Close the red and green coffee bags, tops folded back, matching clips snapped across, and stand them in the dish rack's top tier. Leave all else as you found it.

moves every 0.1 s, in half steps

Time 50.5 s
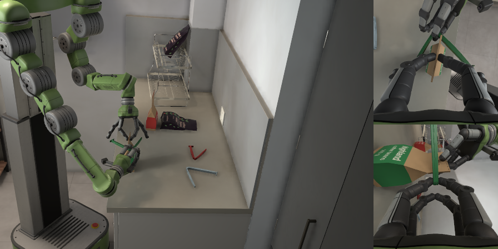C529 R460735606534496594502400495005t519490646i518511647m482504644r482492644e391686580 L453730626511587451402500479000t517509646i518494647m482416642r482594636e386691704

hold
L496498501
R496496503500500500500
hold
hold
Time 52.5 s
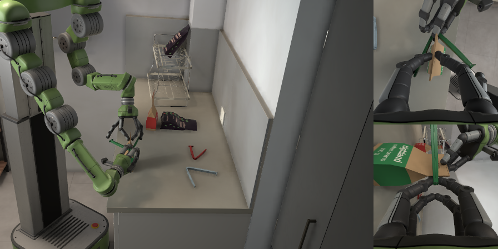C529 R460735606534496594502400495005t519490646i518511647m482504644r482492644e391686580 L453730626511587451402500480002t524503648i518486647m482446648r482594636e386691704

Lt498500498i500508497m500505499
hold
hold
R498502498500506500500
R496500499500514500500
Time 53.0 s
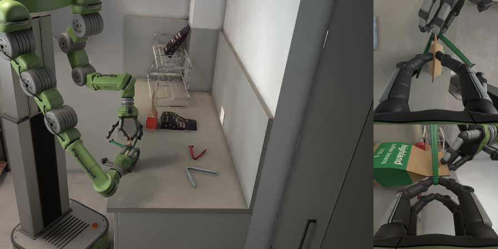C529 R460735606534496594502400495005t519490646i518511647m482504644r482492644e390687581 L453730626511587451402500480000t522505647i518489646m482451647r482594636e386691704

R490496501500522500500
R488494500500526498500t499508497i501488495m500494497r500506498
R488496500500530498500
R490498499502530498500
R490500499502530498500
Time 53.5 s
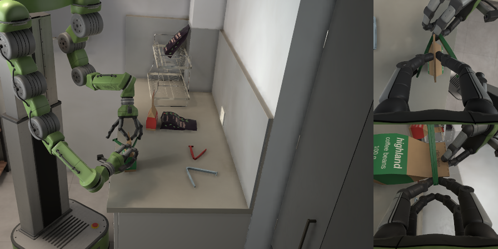C529 R459735605554497584501400496005t518490646i518511647m482504644r482492645e368703594 L453730626511587451402500480000t522506647i518489646m482451647r482594636e386691704

R492500499500528500500
R492498501500524500500t501507497i501489495m500495498r500505498
R494498501502518500500i501489495m500496498
R496498501r500504498
Rt500507497i501490496
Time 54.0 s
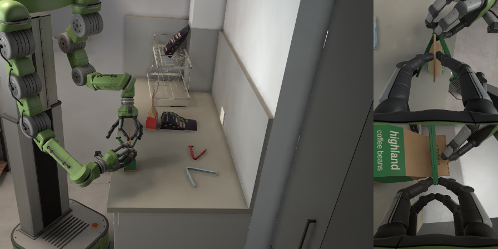C529 R458735605570496571500400495005t519490646i518511647m482504644r482492645e357707602 L453730626511587451402500480000t522506647i518489646m482451647r482594636e386691704

hold
hold
Rt500508497i501489495m500495498r500505498
Lt495506500i500502501m500503499r500495504
Lt492510499i500503501r500485508
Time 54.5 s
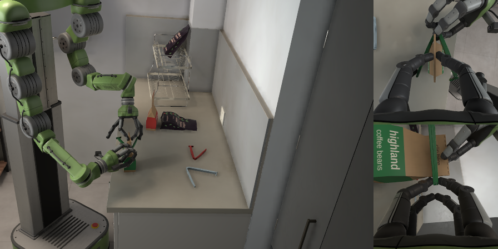C529 R458735605570496571500400495005t518490647i518511647m482504644r482491644e357707602 L453730626511587451402500480002t521507647i518489646m482452647r482593636e386691704

Lt493511498i500505501r500486508
Lt495506498i500504501r500488506
Lt501498500i500501500r500490504
Lt504494501i500497499r500492503
Lt505494501i500493499r500493502
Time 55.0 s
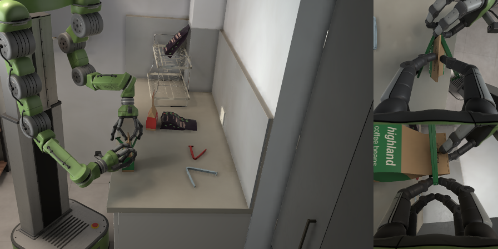C529 R458735605570496571500400495005t518490647i518511647m482504644r482491644e357707602 L453730626511587451402500479006t515514646i518492647m482454646r482574646e386691704

Rt500507497i501490496m500496498r500504498 Lt503495501i500497499r500494501
Ri501490496 Lt504494501r500495501
Ri501490496 Lt501497500i500502500r500495500
Ri501490496 Li500503500r500495500
Ri501489496 Lt499500499i500505500r500494500
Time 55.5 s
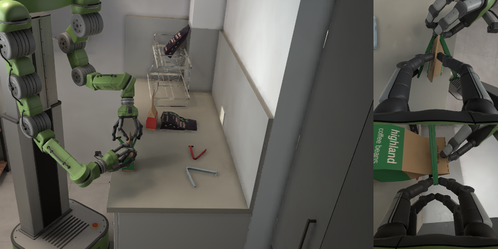C529 R458735605570496571500400495005t518490647i518511647m482504644r482491644e357707602 L453730626511587451402500480004t519509647i518488647m482454646r482565647e386691704

Lt498501498i500507499r500494500
Li500507499r500494500
R499500504 Lt498500499i500506498r500494500
R499500506 Lt499498499i500504498r500494500
R499498506
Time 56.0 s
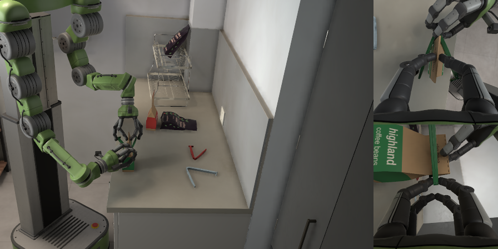C529 R458735605570496571500400495005t518490647i518511647m482504644r482491644e357707602 L453730626511587451402500479003t517512646i518493647m482454646r482556647e386691704

hold
hold
hold
Lt503496501i500497500m500513500r500484500
Lt504495501i500495500m500509502
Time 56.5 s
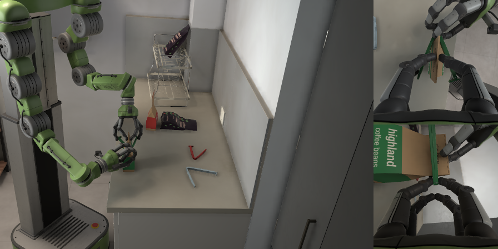C529 R458735605570496571500400495005t518490647i518511647m482504644r482491644e357707603 L453730626511587451402500479004t518511646i518492647m482456646r482551647e386691704

Lt505493501i500495500m500516499r500484500
Li500498500m500516498r500484499
Lt500498499i500502499m500516497r500484498
Lt497502498i500506499m500515496r500485497
Lt494506496i500509498m500515495r500485496
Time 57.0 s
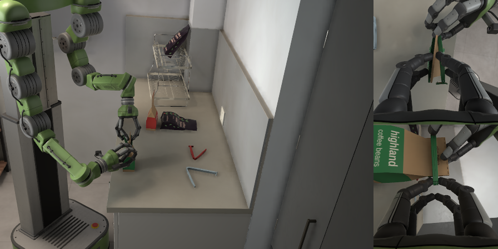C529 R458735605570496571500400495005t518490647i518511647m482504644r482491644e357707603 L453730626511587451402500480003t521507647i518488646m482479644r482526646e386691704

Lt494507496i500508500m500514495r500485496
Lt495507497i500508500m500514494r500486495
Lt498503501i500505500m500514494r500486495
Lt502498503i500502499m500513493r500486494
Lt504495503i500498498m500513493
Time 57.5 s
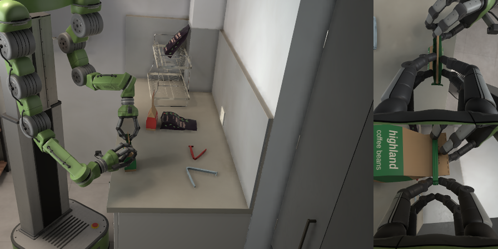C529 R458735605570496571500400495005t518490647i518511647m482504644r482491644e357707603 L453730626511587451402500479004t514515644i518495647m482489641r482519643e386691704

Li500500499m500510498r500493502
Lt502496500m500513493r500488497
Lt502494500i500503501
Lt503491499i500505500
Lt503490498i500507500r500488496
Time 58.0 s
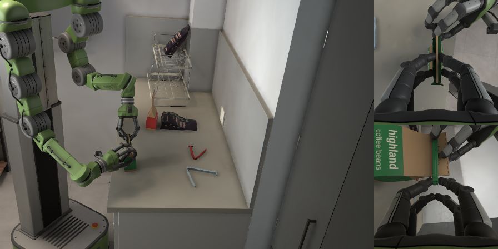C529 R458735605570496571500400495006t518489647i518511647m482504644r482491644e357707603 L453730626510587451402500480000t519509648i518494647m482489641r482518644e386691704

L500500500500500500500t502490497
Lt500490495i500508499
hold
L498500502
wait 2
Rt500506498i501492497r500504499
Rt500502499i500497499m500499499r500501499
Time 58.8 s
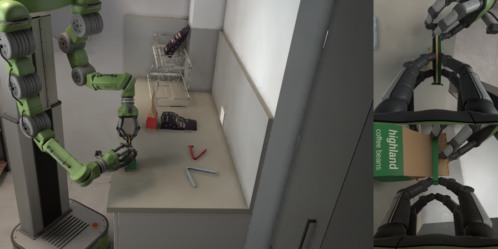C529 R458735605570496571500400495007t518489647i518511647m482504644r482491644e357707603 L453730626510587451402500480000t519509648i518494649m482489641r482518645e386691704

Rt500499500i500501500m500501500r500499500
Rt500499500i500501500m500501500r500499500
Rt500499500i500502500m500502500r500498500
Rt500498500i500502500m500503500r500497500
Rt500495499i500506499m500508500r500494500 L498500500
Rt500490499i500510499m500514501r500488501
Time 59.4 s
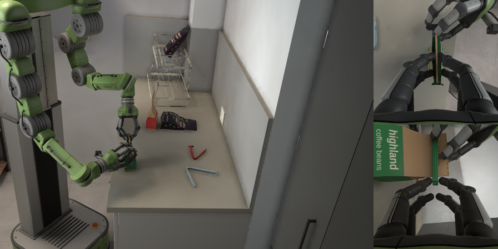C529 R458735605570496571500400495014t518485647i518515647m482508644r482487644e357707603 L453730626510587451402500480000t519508648i518494650m482489641r482518645e386691703

Rm500514502r500490502
Rt500495500i500505500
Rm500505501
hold
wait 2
R498500500
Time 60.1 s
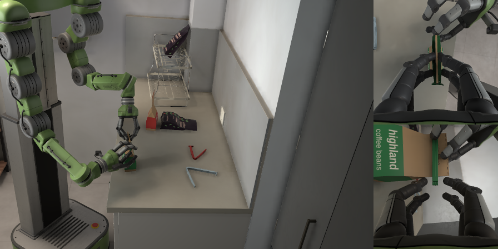C529 R458735605570496571500400495030t518477646i518523647m482522646r482478646e357707603 L453730626510587451402500480000t519508648i518494650m482489641r482518645e386691703

R491500493
R482500486
R475500477
R472500473 Le504506497
R480500483e496502499 Le505514495
